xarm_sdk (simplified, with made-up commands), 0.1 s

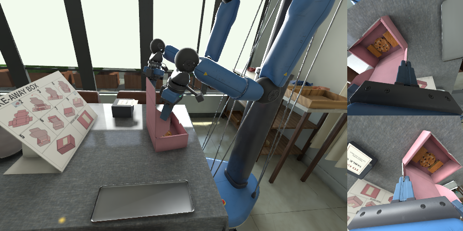R 501 -129 191, 20 22 -96, -73 68 0, 2. L 488 128 192, 23 -20 -95, 66 75 0, 2. Base. Camera 626 643 489, -28 -83 -48, -96 28 7
right.set_servo_cartesian([500.8, -129.0, 191.4, -179.8, 17.2, -132.6])
right.set_gripper_position(16)
left.set_servo_cartesian([487.9, 128.2, 191.8, 179.8, 17.4, 138.4])
left.set_gripper_position(16)
base.move(0.0, 0.0, 0.0)

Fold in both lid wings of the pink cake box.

right.set_servo_cartesian([494.0, -125.0, 190.9, -179.1, 18.2, -141.0])
right.set_gripper_position(3)
left.set_servo_cartesian([481.8, 123.6, 191.4, 178.9, 18.2, 146.6])
left.set_gripper_position(1)
base.move(-0.1, -0.1, 0.0)
